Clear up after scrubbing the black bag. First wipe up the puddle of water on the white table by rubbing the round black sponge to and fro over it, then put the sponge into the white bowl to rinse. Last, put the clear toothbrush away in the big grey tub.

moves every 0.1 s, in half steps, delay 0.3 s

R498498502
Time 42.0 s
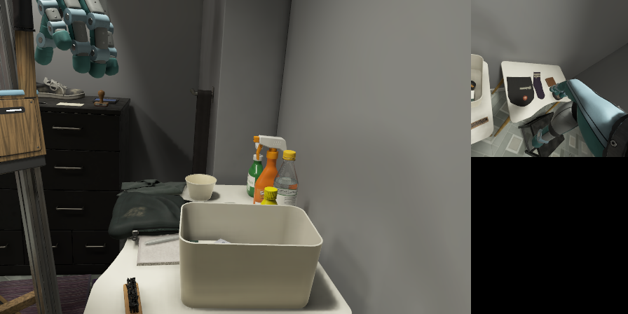C516 R454508359500600500580500440096t515488623i521606624m504606625r487607622l472604602e354431426

hold
Ri501500500r500489501l500498501
Ri502500500m501500500r500458494l502476507
Rm502500500r502436467l506446496
Rm502500500r503448447l507438468
Ri501500500r502476454l504461454
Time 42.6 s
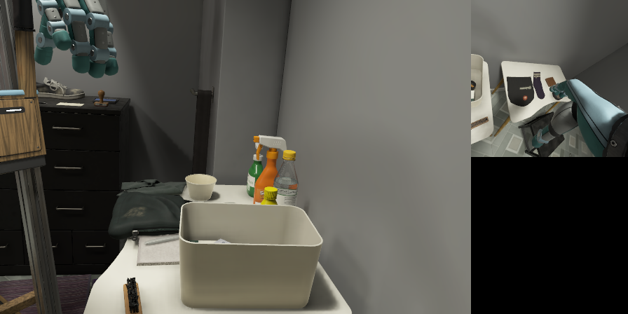C516 R453508359500600500580500440096t515488623i521606624m504606625r487605622l472604602e354431426

Rr501496475l502487462
Rr500500493l500501484
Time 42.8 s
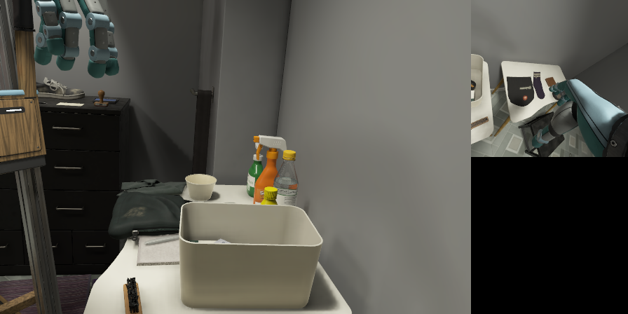C516 R453508359500600500580500440096t515488623i522605624m504606625r487579621l473591608e354431426

Ri500498501r500500496l501500495
R503502512500496500500t500504501i500493501m500496500l501500497
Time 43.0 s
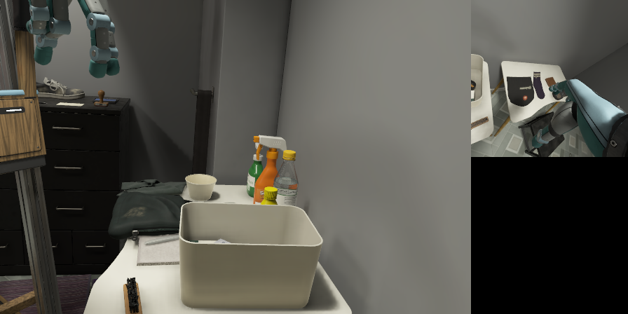C516 R453508359500600500580500440096t515488623i523606624m506606625r490540575l478538578e354431426

R509510531500490500500t500507501i500493501m500493500r500500499
R515522560500482500500t500510501i500495500m500490500l500500499
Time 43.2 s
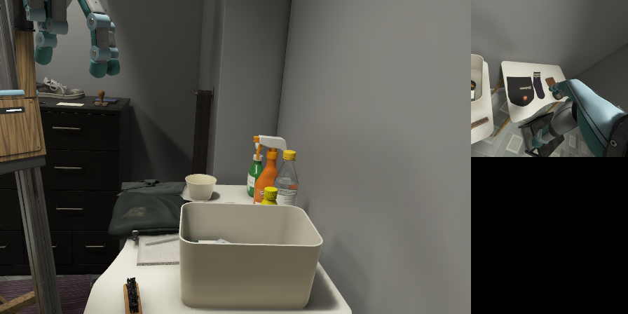C516 R453508359500600500580500440096t515488623i524605624m506606625r490540568l478539562e354431426

R522532587500472500500i500496500m500495500
R528542610500466500500t500505500i500496500m500495500
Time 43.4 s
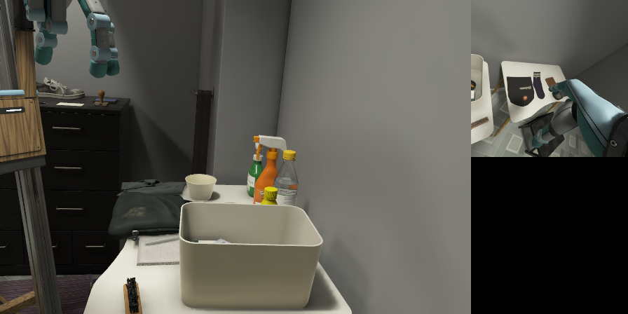C516 R453508359500600500580500440096t515488623i524605625m506606625r490540567l479539561e354431426

R532548624500462500500t500505501
R534550629500460500500t500511501i500495501m500494500r500501498l500501498
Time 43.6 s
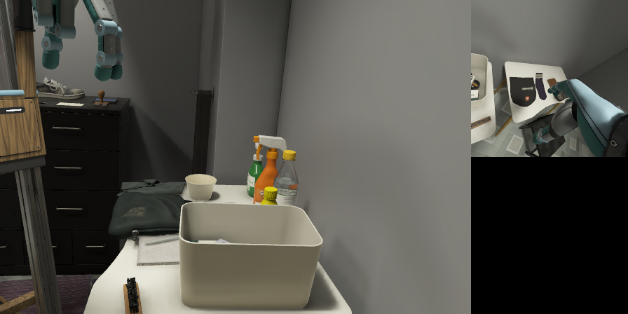C516 R455509363500600500583500444089t515495624i524598625m506600625r490540566l479539560e354431427

R535550631500458498500t500501500i501500500m500499500r500501500l501500500
R535550633500458498500t500497499i500501500
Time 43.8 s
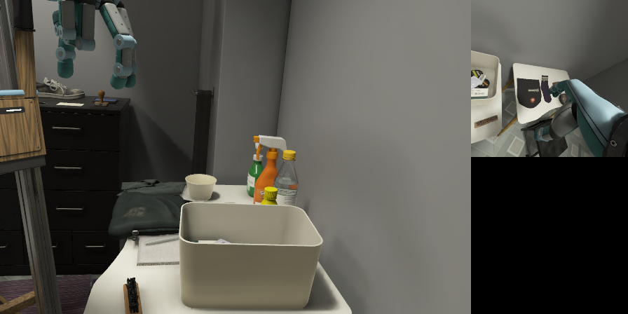C516 R457512370500600500587500451083t515498624i523596626m506597625r490540566l479539560e353431428

R535550633500458500500r500500501l500500501
R533550633500460500500
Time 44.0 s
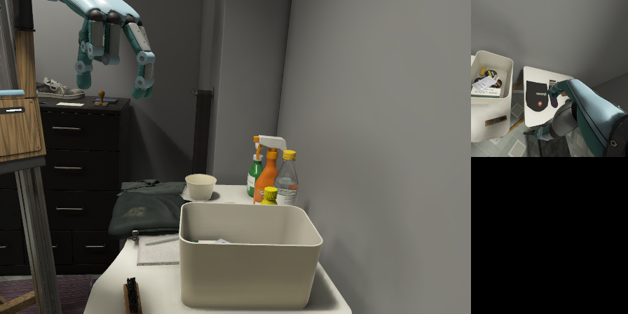C516 R459517381500600500592500461077t515502625i523594626m506594625r490540566l478539559e353431429

R535550631500458500500t500499500
R533552631502458500500
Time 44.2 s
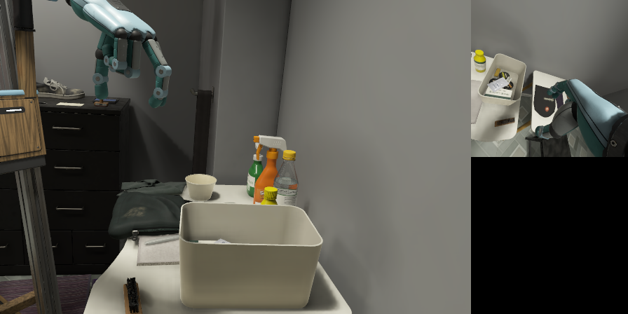C516 R462521391500600500596500472076t515503625i524594626m506594625r490541566l479539559e354431429

R535552631502458500500
R533554631502458500500
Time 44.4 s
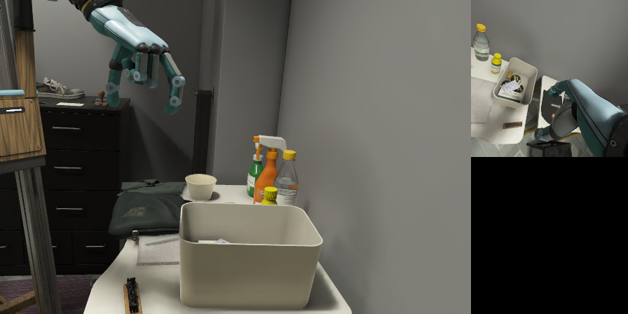C516 R465525401500600499599500483080t515500624i524594626m506594625r490541566l478539560e356431428

R534556629500460498500
R534560627500460498500
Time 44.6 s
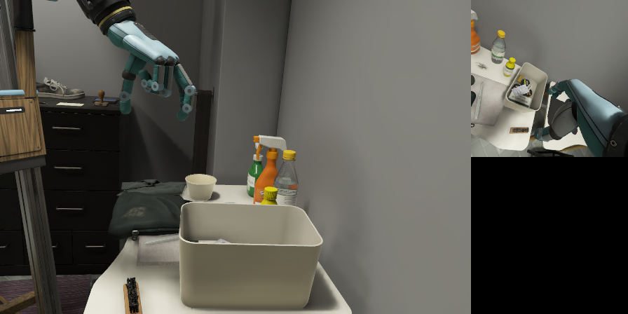C516 R468529412500600499600500495080t515499624i524594626m506594625r490541566l478539560e359431428

R534564627500460498500
R532566624500458500500
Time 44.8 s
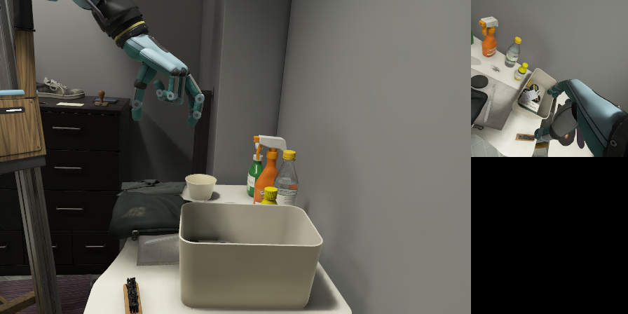C516 R471533422499600500600501506080t515499624i523594626m506594625r490541566l478539560e363432426

R532570624502458500500
R531574620502458500500
